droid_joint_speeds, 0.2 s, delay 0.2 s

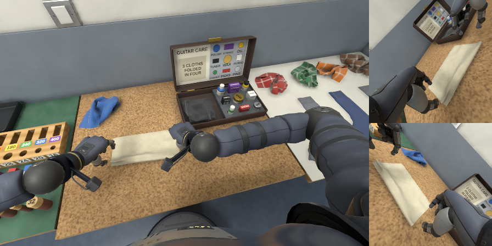R joints 58 35 -94 129 12 -78 74, 412 -27 83, 15 1 -99, 90 42 14, 26, tips 15 19 124, 15 75 125, 6 44 74, -10 40 66, -21 39 59. L joints 36 77 -74 137 9 -44 60, 401 226 85, 21 -1 -98, -88 44 -19, 25, tips 15 -19 124, 15 -75 126, 6 -44 74, -10 -40 66, -22 -39 59. Torso joints 746. Base. Head -8 55. Camera 122 -10 627, 57 -8 -82, -14 -99 0

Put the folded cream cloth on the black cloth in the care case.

[0.45, 0.09, -0.05, -0.33, 0.97, 0.62, -0.77, 0.69, 0.000, 0.000, 0.000, 0.000, 0.000, 0.000, 0.000, 0.000, 0.000, 0.000, 0.000, 0.000, 0.000, 0.000, 0.000, 0.38, 0.00, -0.08, -0.12, 0.99, 0.16, -1.04, 0.69, 0.000, 0.000, 0.000, 0.000, -0.007, 0.000, 0.000, 0.000, 0.000, 0.000, 0.000, 0.000, 0.000, 0.000, 0.000, 0.003, 0.000, 0.000, 0.00, 0.00, 0.00]
